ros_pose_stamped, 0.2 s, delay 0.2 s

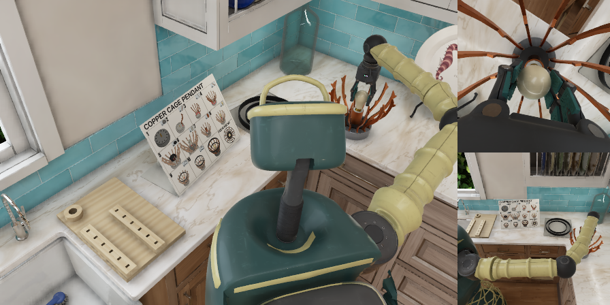R 818 -639 172, 0 0 -100, 69 72 0, 52. Base. Camera -445 258 1143, 72 -19 -66, -24 -97 1
pose: {position: {x: 0.8176, y: -0.6392, z: 0.1719}, orientation: {x: -0.374, y: -0.927, z: 0.001, w: 0.002}}
gripper: {position: 0.0523}
base: {forward: 0.0000, left: 0.0000, turn_left: 0.000}

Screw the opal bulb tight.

pose: {position: {x: 0.8171, y: -0.6391, z: 0.1718}, orientation: {x: -0.716, y: -0.698, z: 0.005, w: 0.002}}
gripper: {position: 0.0486}
